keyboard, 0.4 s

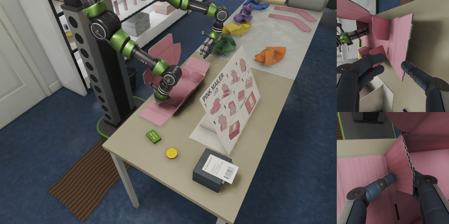R -76 812 862, -8 80 59, 59 -44 68, 0, tips 0 -3 142, 12 10 149, -12 11 148. L 173 743 1146, -52 59 -61, 33 81 49, 28, tips 0 23 146, 12 -22 146, -12 -22 146. Base. Camera 1597, -4 73 68, 100 5 0

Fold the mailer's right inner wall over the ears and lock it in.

L> d7 f24 w10
